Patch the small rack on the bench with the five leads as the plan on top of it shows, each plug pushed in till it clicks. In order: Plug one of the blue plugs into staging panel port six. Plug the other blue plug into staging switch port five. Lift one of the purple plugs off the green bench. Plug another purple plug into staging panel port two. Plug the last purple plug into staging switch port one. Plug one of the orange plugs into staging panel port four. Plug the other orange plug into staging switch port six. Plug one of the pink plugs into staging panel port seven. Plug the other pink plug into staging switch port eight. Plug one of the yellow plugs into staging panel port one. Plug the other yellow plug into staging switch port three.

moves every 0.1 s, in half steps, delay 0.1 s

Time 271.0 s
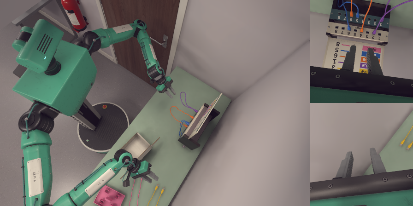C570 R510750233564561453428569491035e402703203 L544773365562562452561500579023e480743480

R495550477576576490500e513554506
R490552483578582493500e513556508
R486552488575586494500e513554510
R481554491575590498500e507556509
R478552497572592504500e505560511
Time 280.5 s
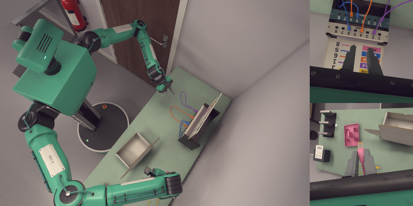C570 R498731233445583491520524595012e436671230 L544773365562562452561500579023e480743480

R563424509495440503500e552452588
R575440512495440505500e556478589
R583450516495440505500e560498589
R590462519495440505500e560512591
R594468523495438507500e558524593
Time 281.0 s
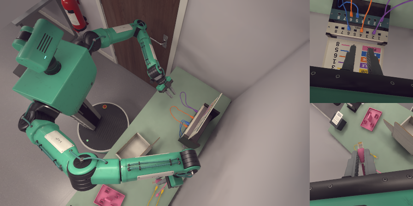C570 R518713236456579458465527589012e450664254 L544774365562562452561500579023e480743480

R590474537495438507500e552524592
R582480550493438509500
R568486566493438509500
R553492580493440509500
R536498588493440509500e502482541
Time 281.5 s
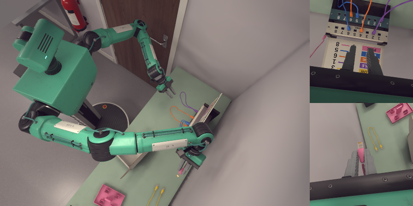C570 R542707250481573434419526553012e459665273 L544773366562562452561500579023e480743480

R521504594491440509500e494468531
R507506598491442509500
R500510601488444511500
R494512600489444509500
R492514602489444507500e487472520
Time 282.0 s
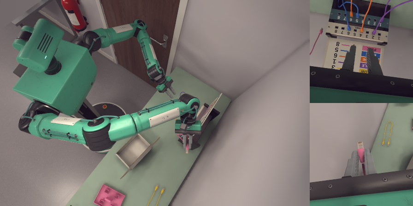C570 R547708278514565425402520498012e455655279 L544773365562562452561500579023e480743480

R488514601489446507500e488472527
R486512603487448506500
R487512607487446504500
R489514608488448502500 L494500499
R487514605490452503500e499492534 L481510505502500500500
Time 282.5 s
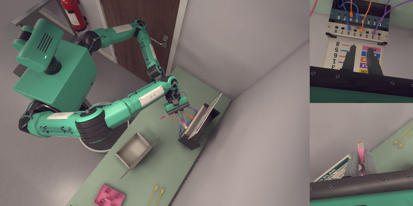C570 R545713311552557436418510443012e452649286 L544774366562562452561500579023e480743480

R486514603490454501500e499492536 L464522515504498499500
R486512599492458499500e501498535 L446534523506498499500
R487510593492462499500e504502533 L431544529508498499500
R486510583494466501500e509512523 L425550532510498499500
R488510575496470499500e519526509 L425552532510496499500
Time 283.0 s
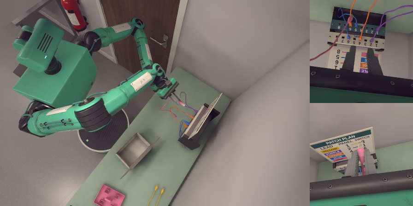C570 R543716336571552453443503418012e452647294 L531783372563564456560496580023e472744486

R491510567496474499500e519526509 L427552532510496499500
R491508561496478499500 L429550529510498499540
R490506555496482497500 L435544529510498499540
R489504549498484498500 L440538528508498499540
R490504541498486500500 L444536525508498499533
